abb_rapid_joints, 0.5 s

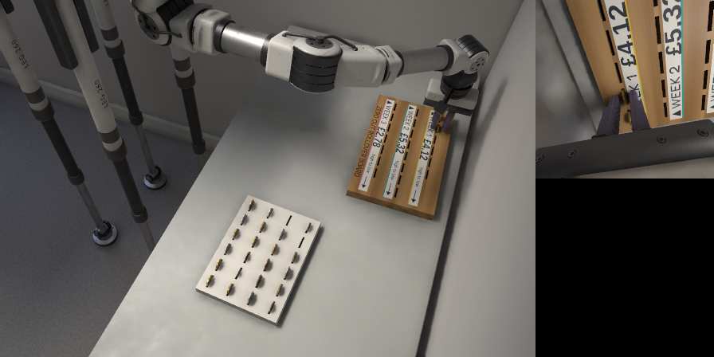R joints 6 95 -107 62 -77 78 134, 836 266 39, 0 1 -100, -98 -18 0, 16. Torso joints 608. Base. Camera 897 -682 978, -30 51 -81, 86 51 0
MoveAbsJ [5.7,95.1,-106.6,62.2,-77.4,77.6,134.3], vmax, fine, tool0;
g_MoveTo 15.7;
Set_torso [608.4];
Set_base [0.0,0.0,0.0];

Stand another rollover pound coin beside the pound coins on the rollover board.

MoveAbsJ [15.0,100.8,-104.1,73.2,-75.3,79.5,135.5], vmax, fine, tool0;
Set_base [0.0,-0.2,0.0];
